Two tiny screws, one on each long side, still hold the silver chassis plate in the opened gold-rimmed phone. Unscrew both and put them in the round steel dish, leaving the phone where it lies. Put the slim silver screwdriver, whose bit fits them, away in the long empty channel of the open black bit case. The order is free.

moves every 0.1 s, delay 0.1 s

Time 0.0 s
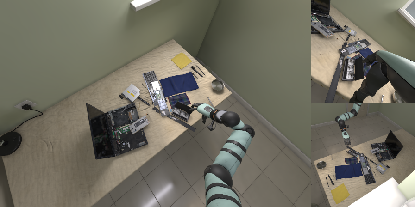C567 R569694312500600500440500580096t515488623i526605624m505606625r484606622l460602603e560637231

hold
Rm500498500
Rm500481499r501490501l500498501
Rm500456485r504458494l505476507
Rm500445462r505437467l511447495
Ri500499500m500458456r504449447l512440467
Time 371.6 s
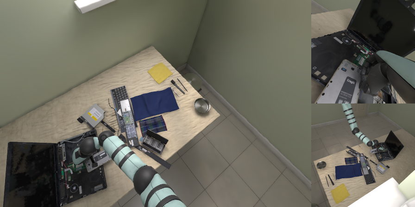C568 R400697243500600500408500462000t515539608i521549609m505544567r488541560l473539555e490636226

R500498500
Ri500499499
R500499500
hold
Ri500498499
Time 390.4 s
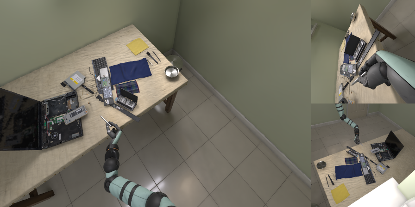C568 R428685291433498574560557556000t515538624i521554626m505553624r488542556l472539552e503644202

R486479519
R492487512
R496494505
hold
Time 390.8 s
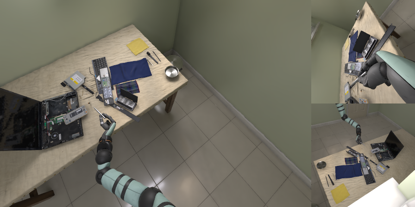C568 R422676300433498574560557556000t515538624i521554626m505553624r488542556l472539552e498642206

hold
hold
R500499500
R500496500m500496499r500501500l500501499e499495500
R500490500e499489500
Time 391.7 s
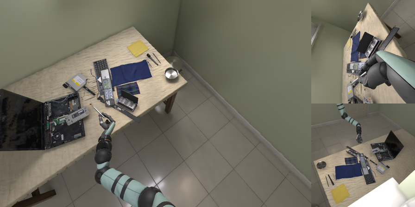C568 R421675298433498574560557556000t515538624i521554626m505553625r488543556l472540551e497642204

R501477500e500480500
R500479500e500479500
R500480500e499479500
R500479500e499479500
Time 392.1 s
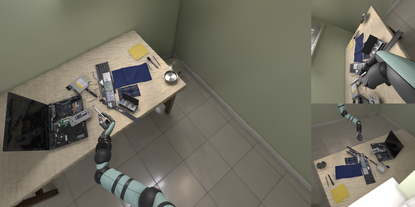C568 R427673302433498574560557555000t515538624i521554626m505553625r488543556l472540551e503641208

R500479500e500479500
R500479500e500479500
R500479500e500479500
R500479500e500479500
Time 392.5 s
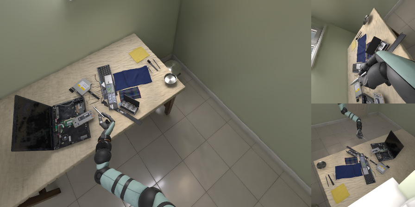C568 R422672302433498574560557556000t515538624i521554626m505553625r488543556l472540551e499640207

R500479500e499479500
R500479500e500479500
R500480500e499479500
R500479500e500479500
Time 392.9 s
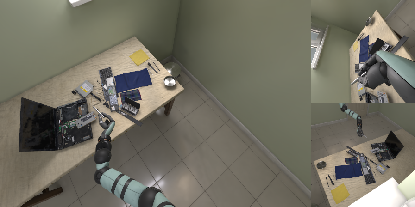C568 R420672302433498574560557555000t515538624i521554626m505553625r488543556l472540551e496640207

R500479500e500479500
R500480500t503513496m500495497e499479500
R500482500e499479500
R500484500e498479501
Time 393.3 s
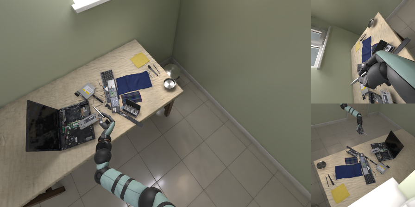C568 R421674300433498574560557556000t515538624i521554626m505553625r488543556l472540551e497641205

R500489500e498484500
hold
hold
hold
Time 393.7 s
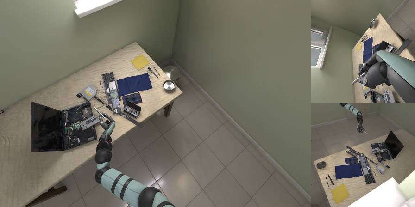C568 R422678301433498575560557555000t516538624i521554626m505553625r488543556l472540551e497644206

hold
hold
B502501500
B507504500
B516508500
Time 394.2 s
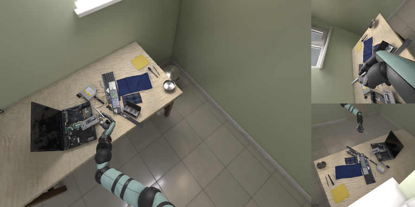C568 R422678301433498575560557555000t516538624i521554626m505553625r488543556l472540551e497644206

B525513500
B534518500
B541523500
B547526500
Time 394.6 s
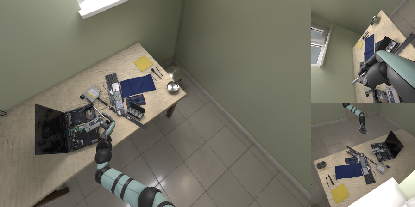C569 R423675298434498575561557555000t516538624i521554626m505553625r488543556l472540551e495641204

B552529500
Ri499491497m500497499 B556530500
B558531500
B558532500
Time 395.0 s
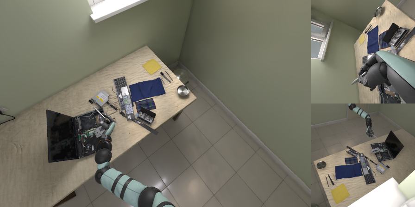C568 R417678306433498574560557555000t516538624i521554626m505553625r488543556l472540551e493644211

B557532501
B554530501
B550527500
B545524500
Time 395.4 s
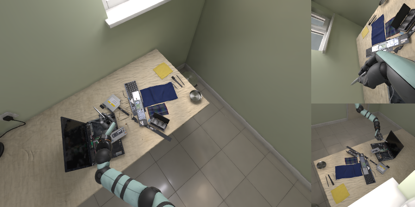C568 R417675304434498575561557555000t516539624i521554626m505553625r488543556l472540551e492641209

B539521500
B532517500
B523512500
B513508500
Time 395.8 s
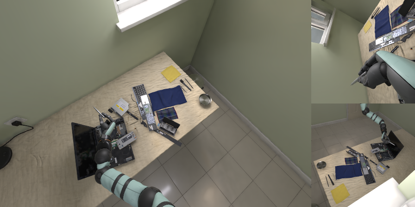C568 R420676305432498574560557556000t516539624i521554626m505553625r488543556l472540551e497642212

hold
hold
hold
hold
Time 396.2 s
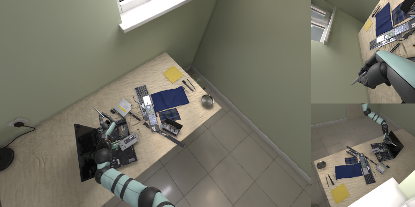C568 R424674298433498575561557555000t516539624i521554626m505553625r488543556l472540551e499640203

hold
R505502498499500494500
R511505495498499487500
R518509492497499481500
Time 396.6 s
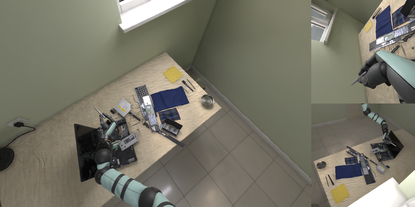C568 R425675297433503574564554555000t516539624i521554626m505553625r488543556l472540551e499640203

R521510491496499477500
R521510491495498476500t502514495i499490496m500495498
R522511492493497476500t502516494i499489495m500495497
R523511492492496476500t502518493i499488495m500494497
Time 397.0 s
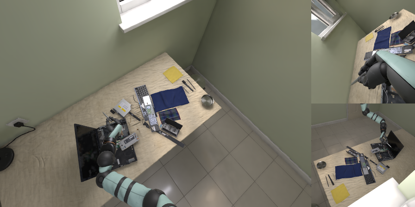C568 R434681293437531571578533554000t516539624i521554626m505553625r488543556l472540551e503642201

R522511492492495477500t503519492i499488495m500493496
R523512491491494477500t503516494i499489496m500495498
R523512491490493478500t503518493i499488495m500494497
R522512492488492479500
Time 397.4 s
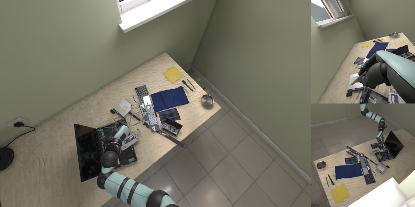C568 R444686289446558562581514557000t515539624i521554626m505553625r488543556l472540551e506643200

R523513492488491479500
R523513492487489480500
R524513492486488481500t502515494i499489496m500495498
R523513492486488483500t502513495i499490496m500496498
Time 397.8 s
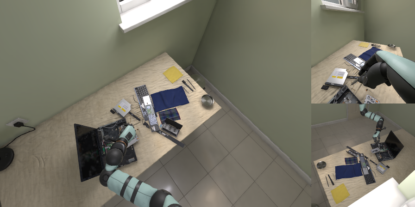C568 R456694284463584539573500568000t515539624i521554626m505553625r488543556l472540551e509644200

R524514492486487484500t502515494i499489495m500495497
R524515492486485485500t502513495i499490496m500496498
R523516492486485487500
R518517491488489491500i499491497
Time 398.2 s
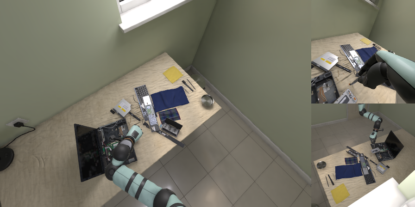C568 R467701279479597513557501582000t515539624i521554625m505553625r488543556l472540551e512645201

R511519490491494495500
R504522489495498499500
R500524490497502502500
R499524489498504503500t503514495i499490496
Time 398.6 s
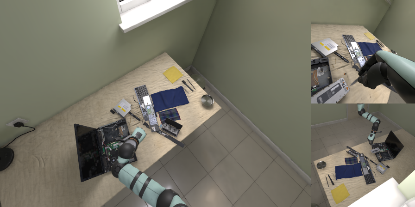C568 R471710274484599500551508586000t515539624i521554626m505553625r488543556l472540551e516645200

R499523489498504504500t503516494i499489495m500495497
R500519491t503518493i499488495m500494497
R499513494499502502500t503519493i499488495
R499507497t503516494i499489496m500495498
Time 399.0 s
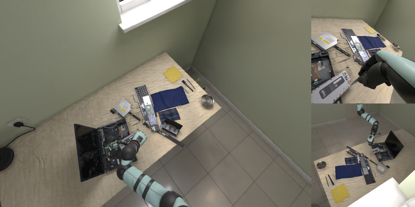C568 R470719270480598499554512583000t515539624i521554625m505553625r488543556l472540551e519646198

Rt503513496i499491497m500497499
R500500500i499490496
Rt502512496m500496498
R500500500
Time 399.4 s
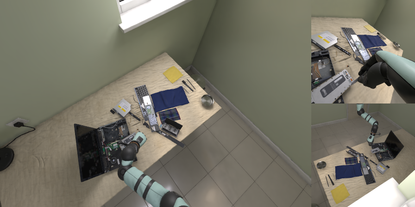C568 R470720270479598498555513583000t516539624i521554626m505554625r488543556l472540551e519646198

hold
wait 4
R501500500
hold
hold
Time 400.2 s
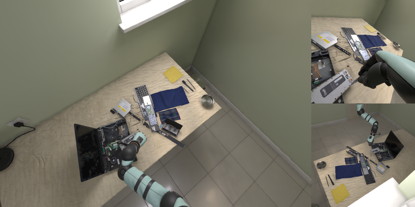C568 R471720270479598498555513583000t515539624i521554626m505554625r488543556l472540551e519646198

hold
R500501500499506500500
R500502500497513500500
R500503501495519499500t503514495
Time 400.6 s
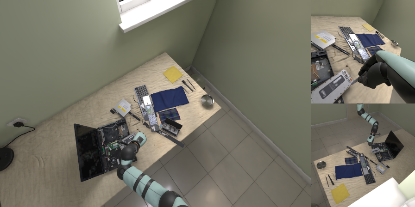C568 R471721270479598498560514579000t515539624i521554626m505554625r488543556l472540551e518646198

R501505501494523499500
R500504501495521499500
R502503501496516498500t503516494i499489496m500495498
R501503501497509499500t503517493i499488495
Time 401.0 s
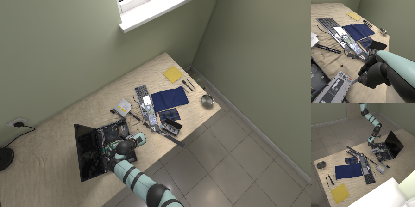C568 R471723270480598498581518555000t515539624i521554626m505554625r488543556l472540551e506643205

R500502500t503518493
Rt502512495i499490496m500497498
R499500500m500496498
hold
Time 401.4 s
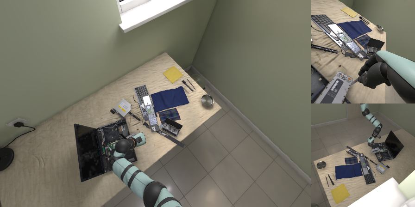C568 R471723270480598497584519551000t515539624i521554626m505554625r488543556l472540551e503641207

hold
hold
R500500500502494500500
R500500500504487501500
R502501499505482502500t503514495
